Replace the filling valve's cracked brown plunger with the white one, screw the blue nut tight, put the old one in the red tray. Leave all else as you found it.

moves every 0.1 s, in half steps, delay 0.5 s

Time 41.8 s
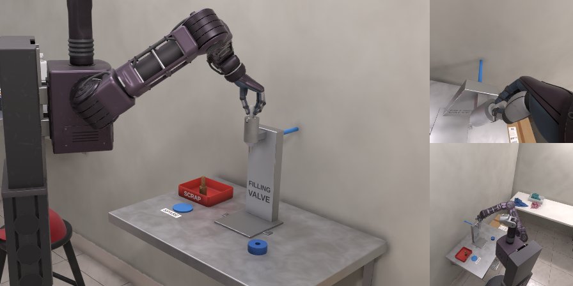C518 R529606664504600499598497520006t513530605i518550605m503548605r489543602l477545592e493541595

Rt500505498i500497499m500497499
Rt500501500i500499500m500499500
Rt500498500i500502500m500502500r500502500l500502500
R498498501500498500500t500496500i500504500m500504500r500505500l500505500
R498476501t500490500i500511500m500512500r500512500l500515500
R497448499t499478499i500523499m500524499r500522501l500520501
R500436487500498500500t499471500i500529500m500527500r500528502l500530498
R501444466500494500500i500520500m500519500r500522501l499523497e483478457
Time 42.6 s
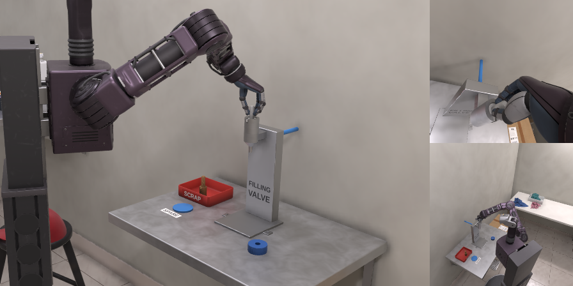C518 R529606664504600499598496520008t514529605i518550605m503548606r489543602l477545592e493541595

R507468428501488502500t500488500m500511500r500515500l501514496e489490419
R510492395499482504500r500509498l501505498e494510384
R511522380500478506500r500506499e497532370
R510548389499478504500e497546380
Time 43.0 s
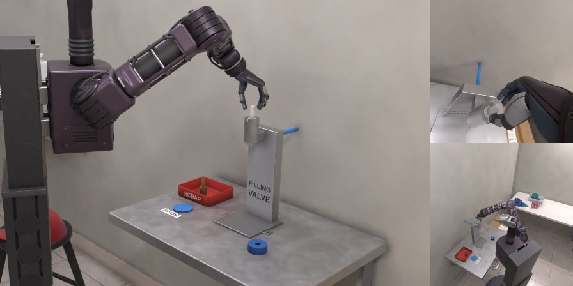C518 R529599664504600499598496521039t513514605i518567605m503566606r489560603l476563593e492540594

R507580422501482502500e506554413
R505608452501484502500e520572442
R501626472499486503500e529584462
R500630477498488501500e528588471
